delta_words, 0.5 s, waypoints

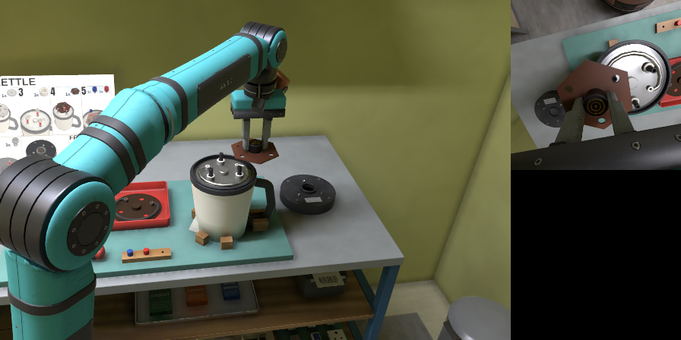R 37 546 955, 1 100 0, -98 1 -20, 32. Base. Camera 811, 4 54 84, 100 -7 0

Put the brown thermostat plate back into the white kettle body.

R left 68 down 16 near 1 tipaway 0 close 10 B500500500
